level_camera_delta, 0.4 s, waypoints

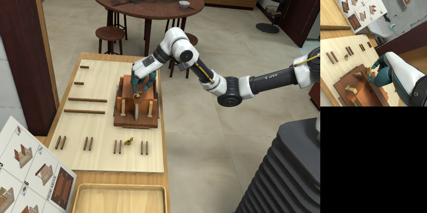R -11 580 808, -10 98 16, -90 -2 -43, 14, tips 15 28 125, 15 69 126, 6 44 74, -10 40 66, -21 39 60. Base. Camera 777, 7 63 77, 99 -10 0

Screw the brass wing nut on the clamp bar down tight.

R499501499501488500499t500501500i499498500m500500500r500500500l500500500 B500500500
